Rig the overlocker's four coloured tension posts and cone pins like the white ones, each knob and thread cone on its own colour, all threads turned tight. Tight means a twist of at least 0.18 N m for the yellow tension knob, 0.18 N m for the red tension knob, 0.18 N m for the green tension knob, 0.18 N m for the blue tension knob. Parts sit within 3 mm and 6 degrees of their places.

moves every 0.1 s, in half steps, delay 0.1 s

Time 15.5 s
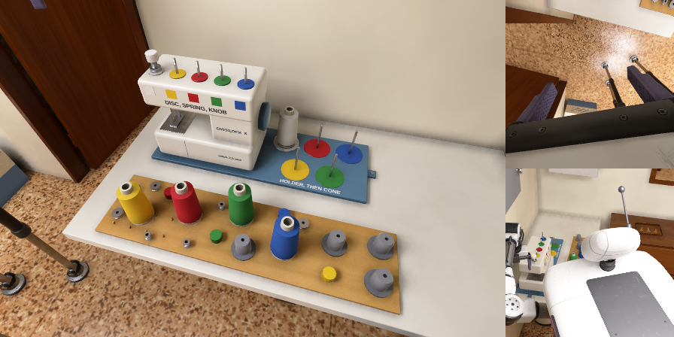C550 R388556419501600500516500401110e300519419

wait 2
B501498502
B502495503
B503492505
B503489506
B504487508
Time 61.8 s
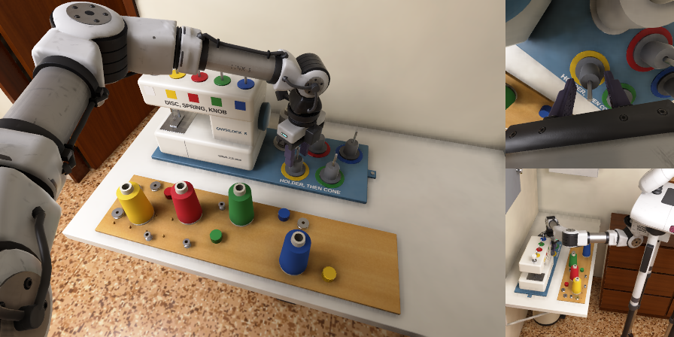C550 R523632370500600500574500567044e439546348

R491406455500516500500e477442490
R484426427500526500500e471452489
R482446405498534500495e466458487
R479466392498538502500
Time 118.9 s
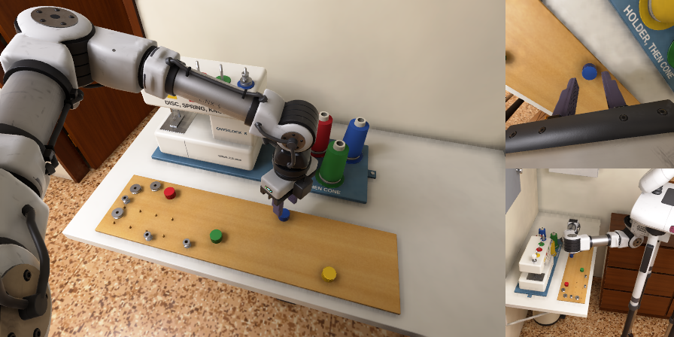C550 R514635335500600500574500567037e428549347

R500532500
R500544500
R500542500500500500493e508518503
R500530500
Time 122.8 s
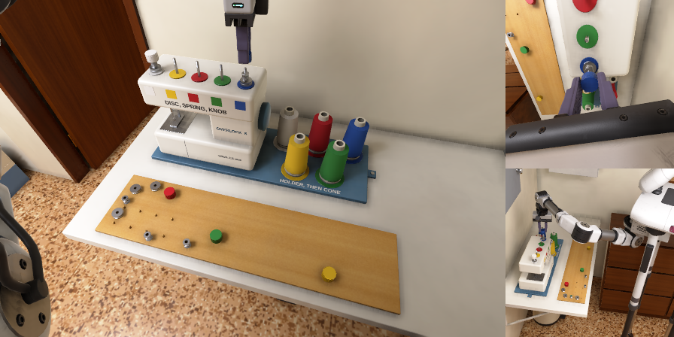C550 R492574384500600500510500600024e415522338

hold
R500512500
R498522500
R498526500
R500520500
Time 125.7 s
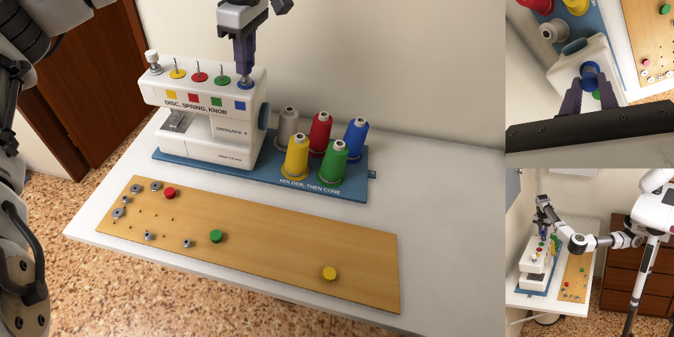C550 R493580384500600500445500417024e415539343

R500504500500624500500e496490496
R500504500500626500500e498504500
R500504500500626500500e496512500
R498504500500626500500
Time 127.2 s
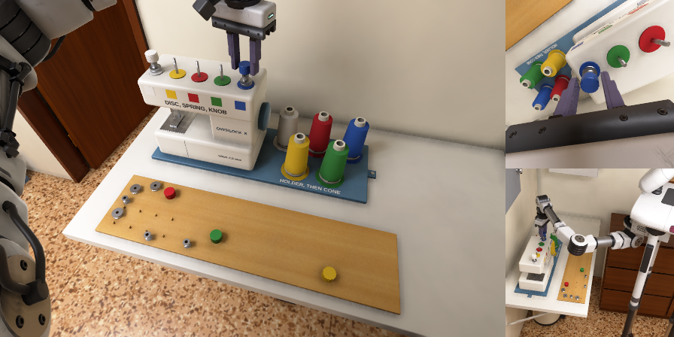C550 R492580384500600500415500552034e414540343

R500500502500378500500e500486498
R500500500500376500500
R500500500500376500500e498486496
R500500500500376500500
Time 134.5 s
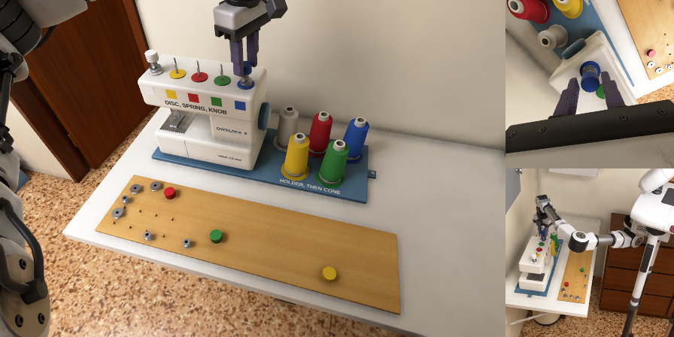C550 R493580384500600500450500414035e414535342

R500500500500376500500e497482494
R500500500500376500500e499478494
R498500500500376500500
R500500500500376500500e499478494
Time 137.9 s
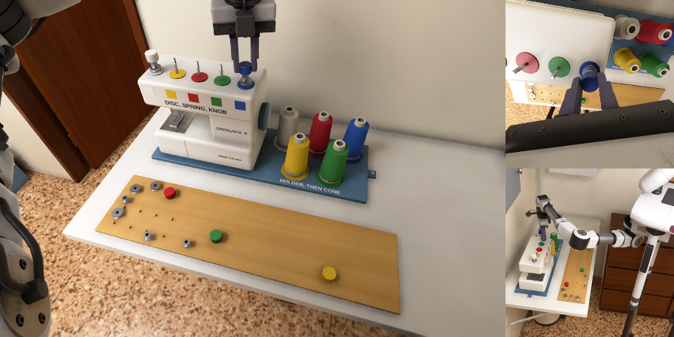C550 R493580384500600500600500499024e414531341

R500500500500624500500
R500500500500624500500e502512504
R500500500500624500500
R500500500500624500500e502514504
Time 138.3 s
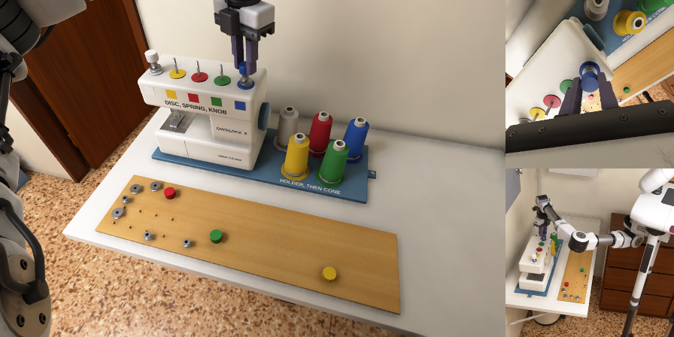C550 R493580384500600500564500424024e414535341

R500500502500624500500
R500500502500624500500e500512502
R500500502500624500500
R500500502500624500500e498508500
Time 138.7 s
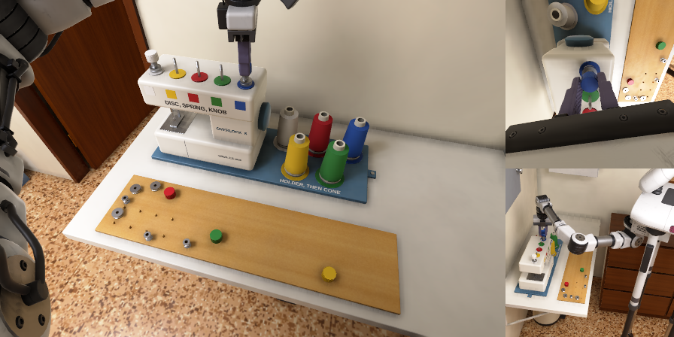C550 R493580384500600500474500404024e414539342

R500500502500624500500
R500500502500624500500e500488498
R500500502500624500500e495480494
R500500502500624500500
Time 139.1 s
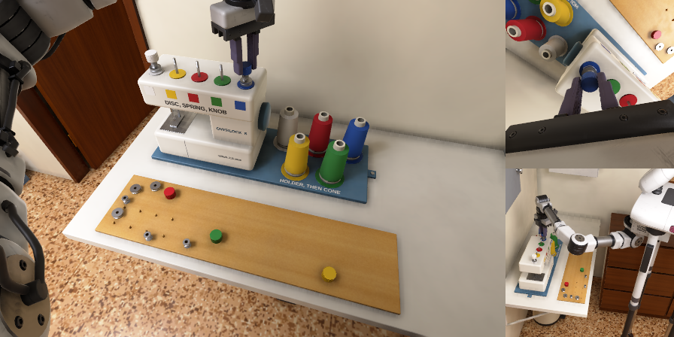C550 R493580384500600500415500448024e414539343

R500500502500624500500e502506502
R500500502500624500500
R500500502502616500510e502504502
R500500502502578500500
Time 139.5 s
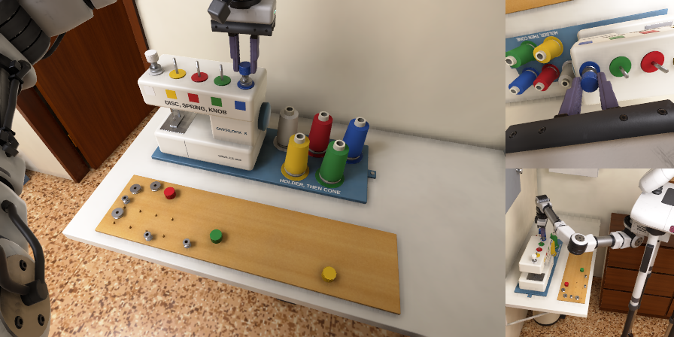C550 R493580384500600499405500530024e414539343

R500500502500534500500
hold
hold
hold
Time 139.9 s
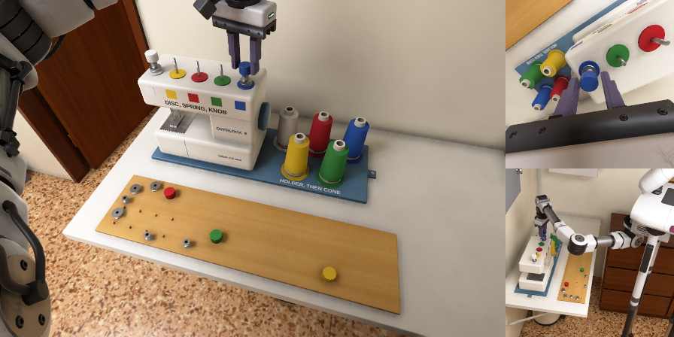C550 R493580384500600500415500552034e415540343

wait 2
R500500500500454500500
R500500500500406500500e498492498
R500500500500378500500
R500500500500376500500e498484496
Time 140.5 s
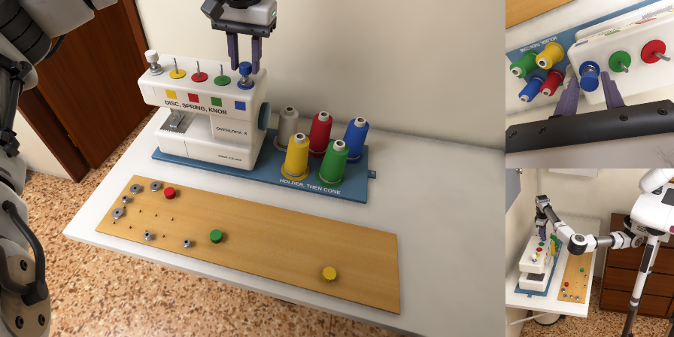C550 R493581384500600500401500514034e414538342

R500500500500376500500
R500500500500376500500e495482494
R500500500500376500500
R500500500500376500500e500480496
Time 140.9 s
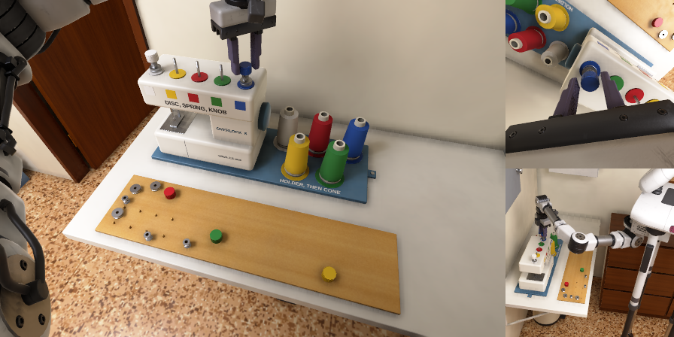C550 R493581384500600500418500443034e414536342

R500500500500376500500
R500500500500376500500
R500500498500376500500e500482496
R500500500500376500500
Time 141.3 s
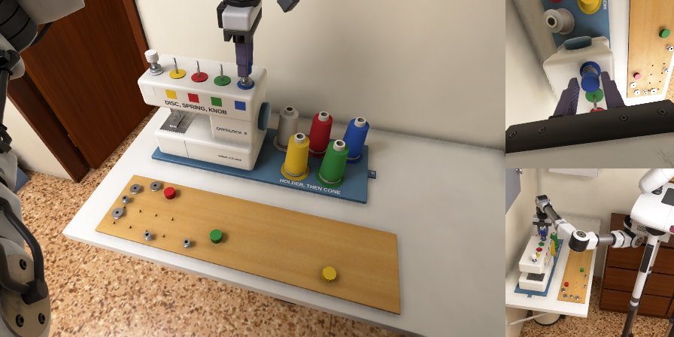C550 R493581384500600500490500400034e414534341

R498500500500376500500e501474494
R500500500500376500500
R500498500500376500500e503474494
R502500500500376500500
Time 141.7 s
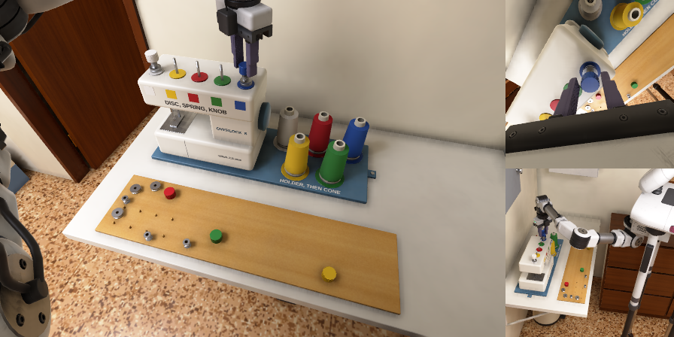C550 R492581384500600500569500428034e414529340

R500500500500376500500e503476494
R500502500500376500500
R500500500500376500500e503472492
R500500500500376498500e500494498
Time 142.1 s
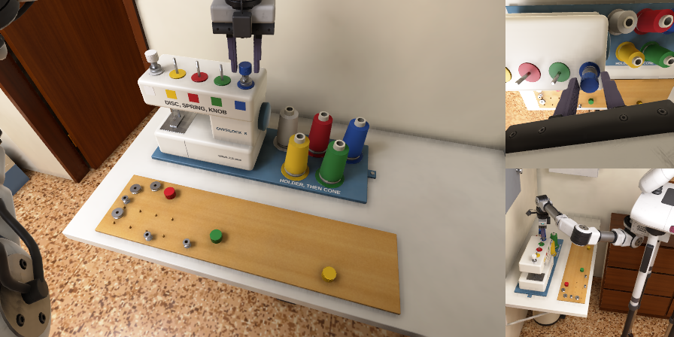C550 R493581384500600500600500505034e414525339

R500498500500376498500
R500502500500376500500
R500500500500378500500e500504502
R500500498500384500493
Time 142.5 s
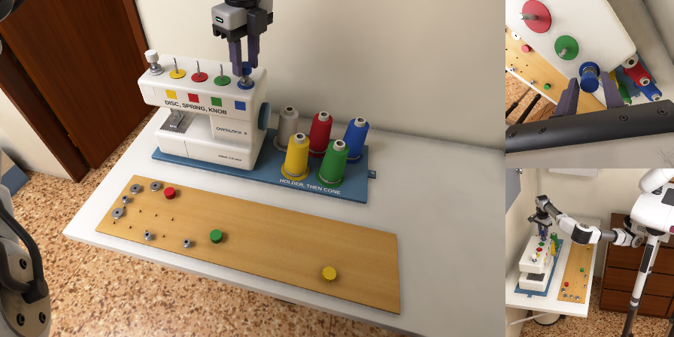C550 R492581384500600500561500579034e415523338

R498500500500422500500
R500498500500466500500
hold
hold
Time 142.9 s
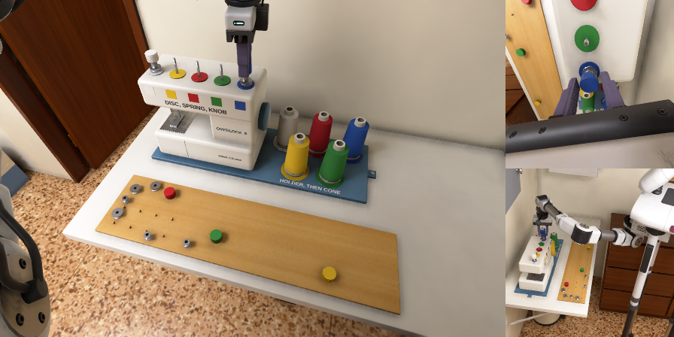C550 R493580384500600500510500600034e414523338

R500500500500500500500
hold
R500500500500500500493
hold
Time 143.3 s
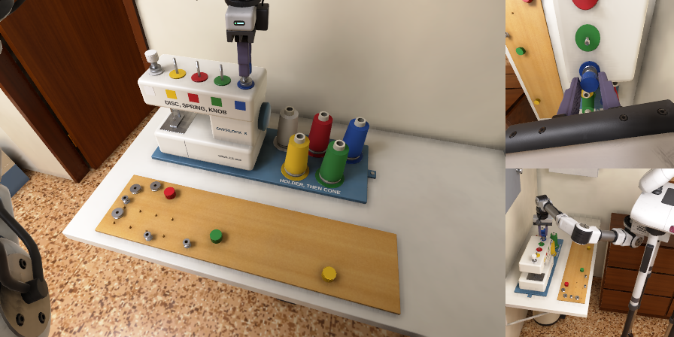C550 R493580384500600500510500600027e414523338

R500500500500500500493
hold
R500500500500500500493
hold
R500500500500508500500
R500500500500548500500
R500500500500592500500e497522506
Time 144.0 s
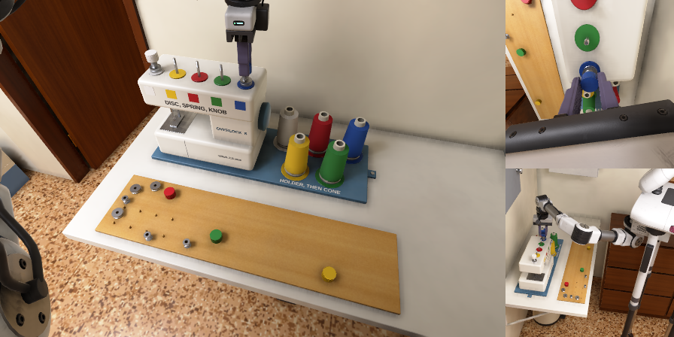C550 R493580384500600500521500598025e414524339

R500500500500618500500
R500500500500622500500e499522506
R500500502500624500500
R500500502500624500500e501518506
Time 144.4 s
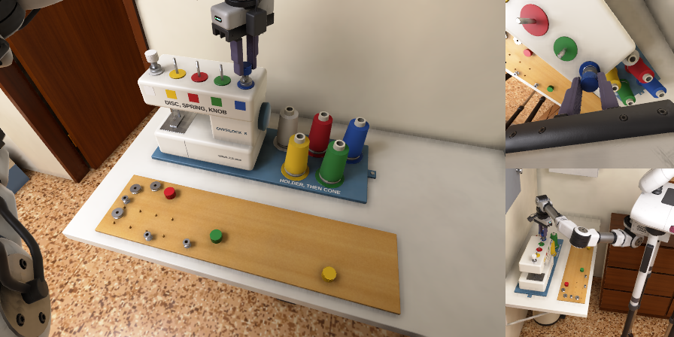C550 R493581384500600500581500559025e414528340

R500500502500624500500
R500500502500624500500e500516504
R500500502500624500500
R500500502500624500500e500516504
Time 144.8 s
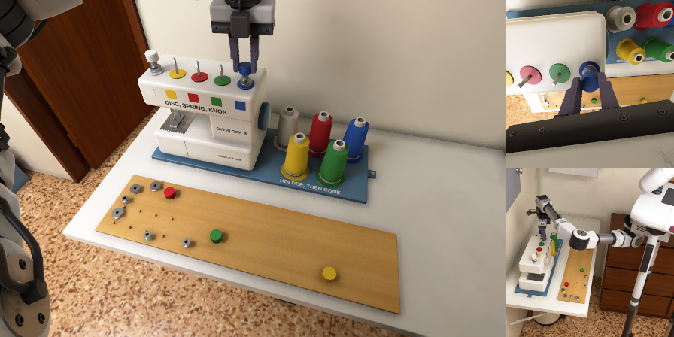C550 R493581384500600500597500477025e414532341

R500500502500624500500
R500500502500624500500e502512504
R500500502500624500500
R500500502500624500500e500512502
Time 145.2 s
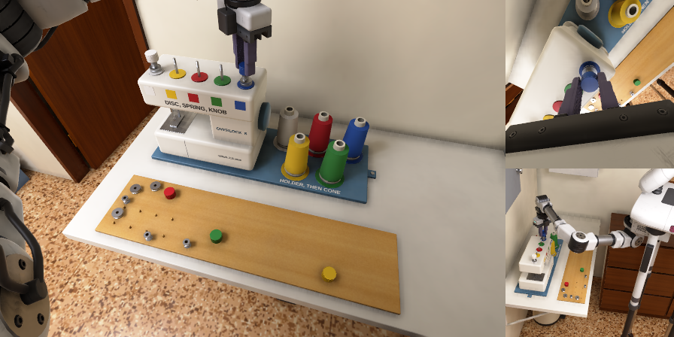C550 R493581384500600500546500411025e414536342

R500500502500624500500
R500500502500624500500e498510500
R500500502500624500500
R500500502500624500500e502506502
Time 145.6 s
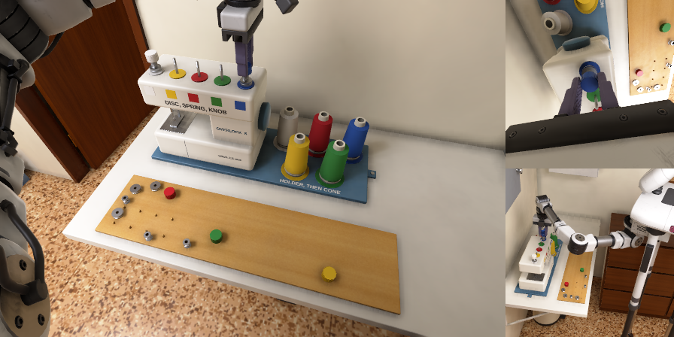C550 R493581384500600500463500407025e414539342

R500500502500624500500e498496498
R500500500500622500500e498480496
R500500500500622500500e500488498
R500500500500624500500
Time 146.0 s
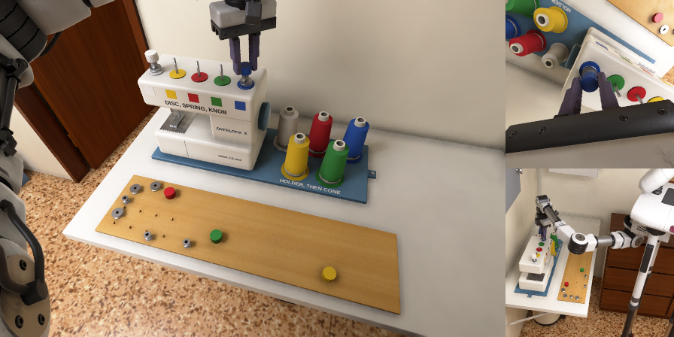C550 R493581384500600500406500466025e414538342

R500500502500624500500e500514502
R500500502500616500510
R500500500500578500500e502502502
R500500500500536500500
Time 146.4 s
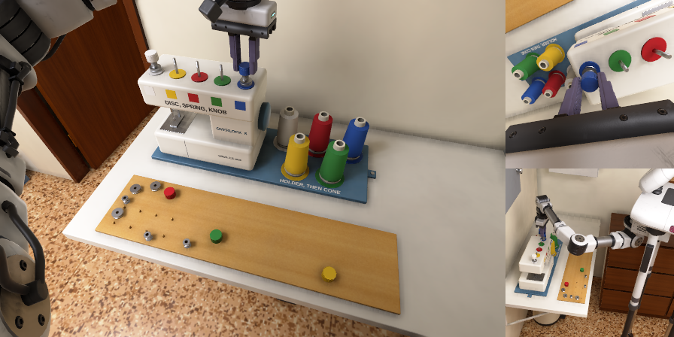C550 R493581384500600500411500546025e414540343

hold
hold
hold
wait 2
R500500500500452500500
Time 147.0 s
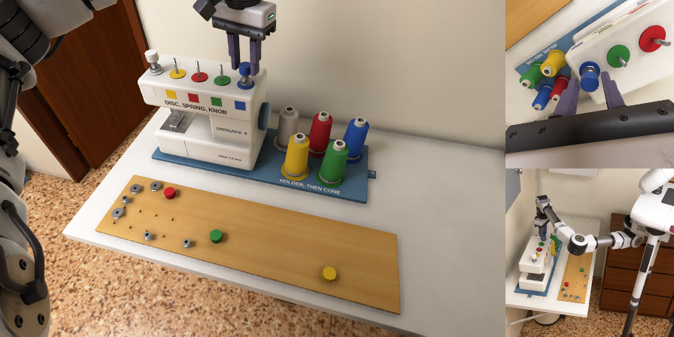C550 R493581384500600500415500552035e414540343

R500500500500404500500e500490498
R500500500500378500500
R500500500500376500500e498484496
R500500500500376500500
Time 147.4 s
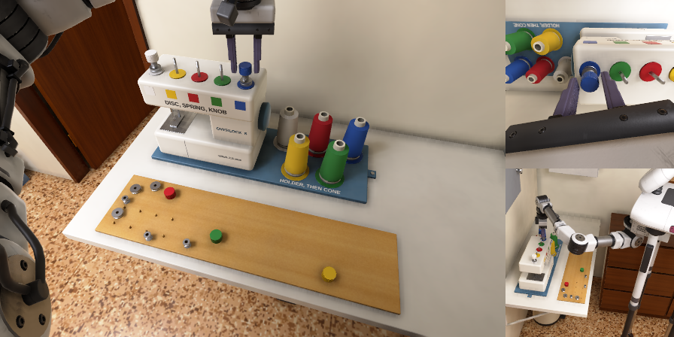C550 R493581384500600500400500492035e414538342

R500500500500376500500e502482498
R500500500500376500500
R500500500500376500500e500482496
R498500500500376500500
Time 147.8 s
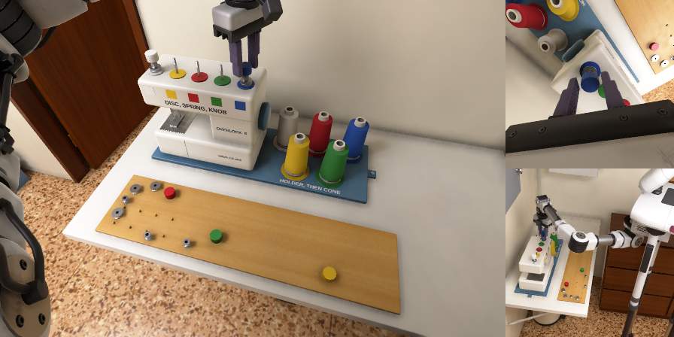C550 R493581384500600500441500419035e414536342

R500500500500376500500e497480494
R500500500500376500500
R500500500500376500500e499478494
R500500500500376500500
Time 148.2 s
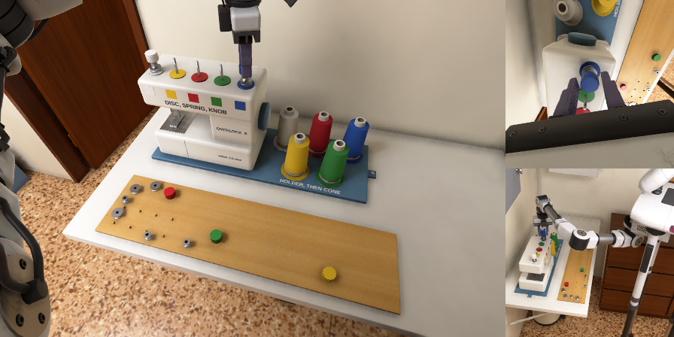C550 R493581384500600500522500403035e414532341

R500498500500378500500e501476494
R500500500500378500500
R500500500500376500500e501474492
R500500500500376500500
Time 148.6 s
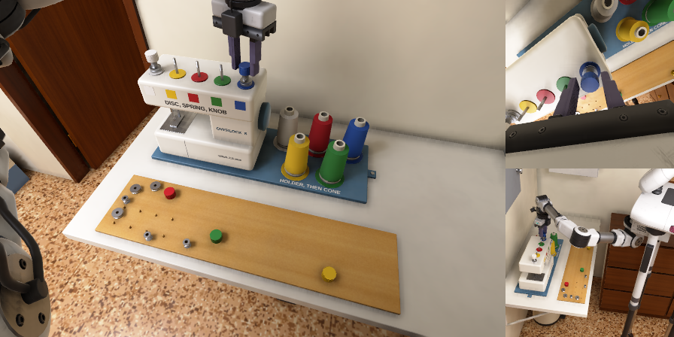C550 R493581384500600500593500463035e414527339

R500500500500376500500e503472492
R500500500500376498500
R500500500500376500500e500498500
R500500500500376500500
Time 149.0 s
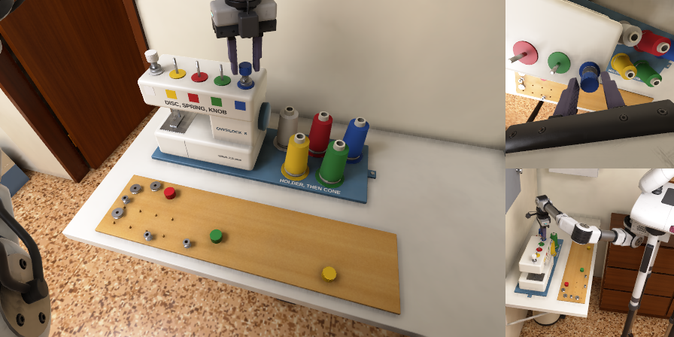C550 R492581384500600500589500546035e414523338

R502500500500376500500
R500500500500376500500e498504500
R500500500500384500465
R500502500500422500500
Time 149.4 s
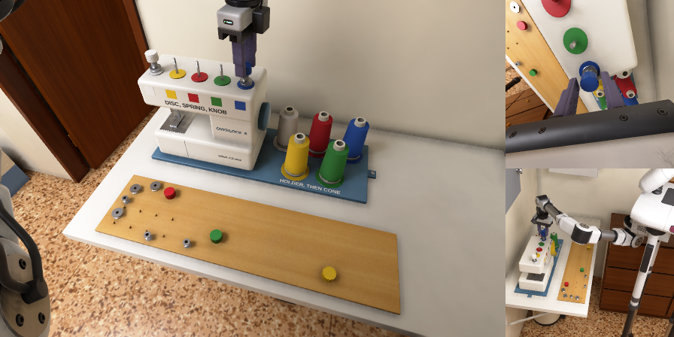C550 R493581384500600500534500594035e415523338

R500498500500466500500
R500498500500492500500
hold
hold
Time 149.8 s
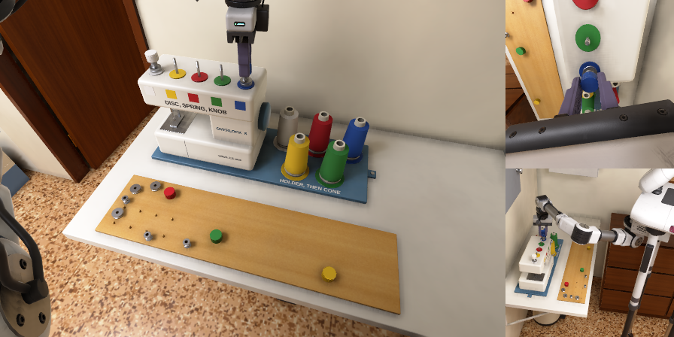C550 R493581384500600500509500600024e415523338

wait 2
R500498500500548500500
R500498500500594500500e496518504
R500498500500618500500
R500498502500620500500e499520506
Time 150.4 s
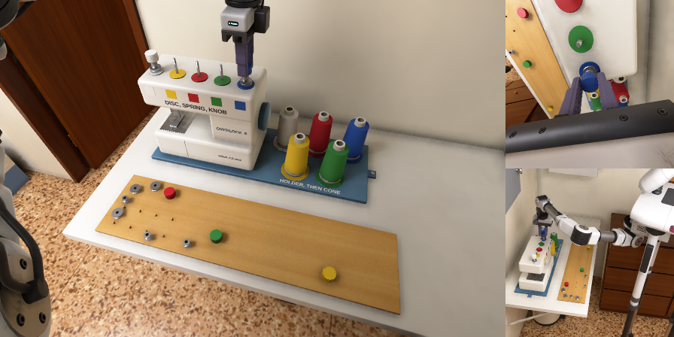C550 R493581384500600500539500592024e414525339

R500498502500620500500
R500498502500620500500e498518504
R500498502500620500500
R500498502500620500500e498518504
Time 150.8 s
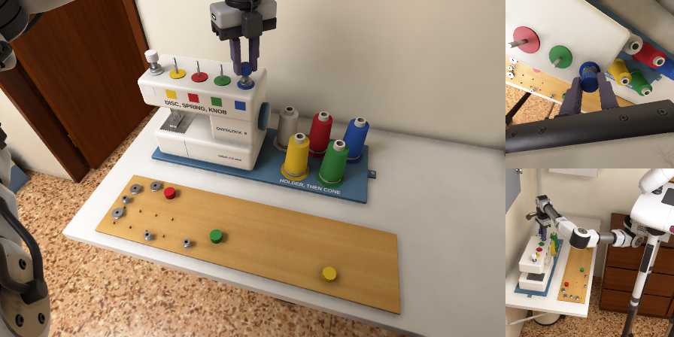C550 R493581384500600500594500534024e414530340

R500498502500620500500
R500498502500620500500e500514504
R500498502500620500500
R500498502500620500500e500512502
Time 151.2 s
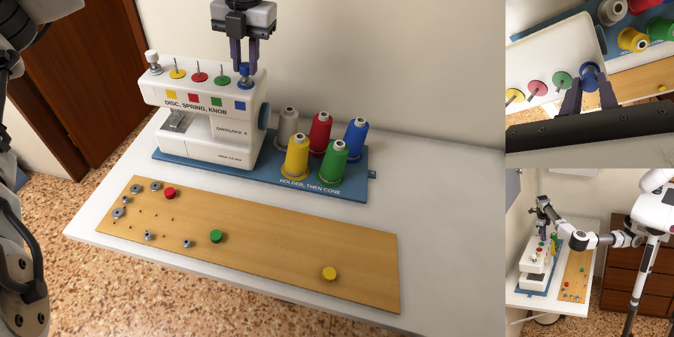C550 R493581384500600500588500453024e414534341

R500498502500620500500
R500498502500620500500e500512502
R500498502500620500500
R500498502500620500500e500510502
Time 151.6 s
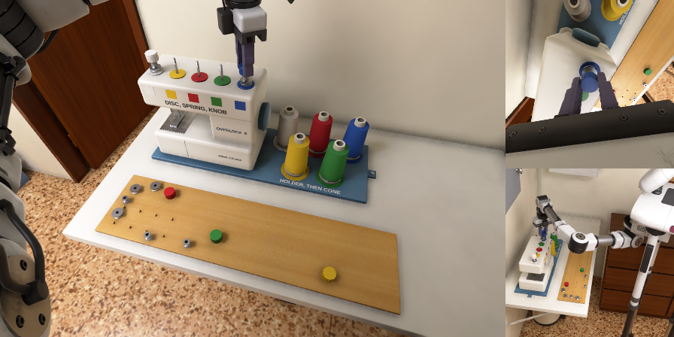C550 R492581384500600500525500403024e414537342

R500498502500620500500
R500498502500620500500e502506502
R500498500500620500500
R500498500500620500500e500500500
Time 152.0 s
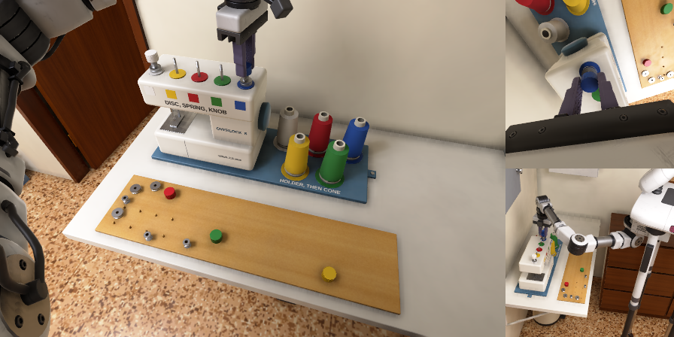C550 R493581384500600500437500422024e414540342

R500498500500612500500e498482496
R500498500500602500500e502478498
R500498500500590500500
R500498500500584500500e502504502
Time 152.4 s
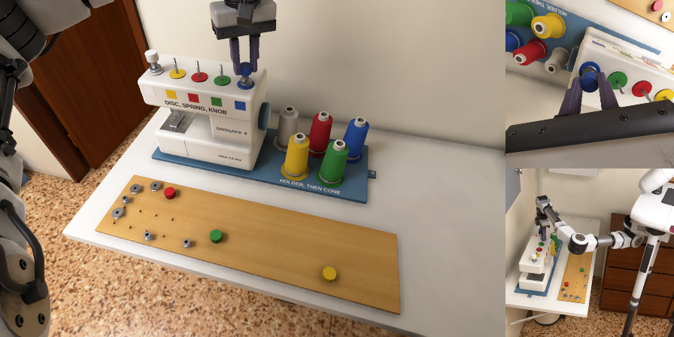C550 R493581384500600500403500478025e414538342

R500498500500574500500
R500498500500566500500
R500498500500554500500e500502500
R500500500500542500500
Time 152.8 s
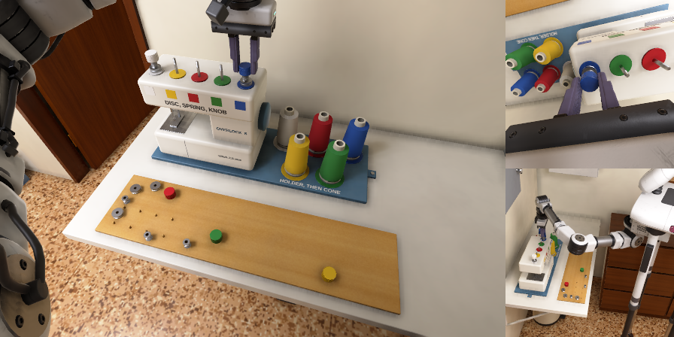C550 R493581384500600500404500529026e414539342

R500500500500524500500
hold
R500500500500504500500
hold
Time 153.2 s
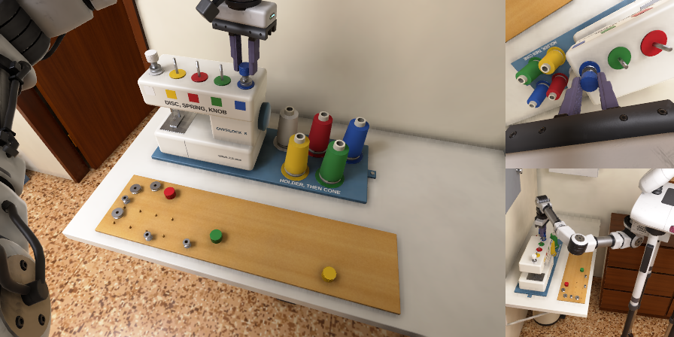C550 R493581384500600500411500546024e414539342

hold
R498500500500514500500
R498500500500526500500
R498500500500524500500
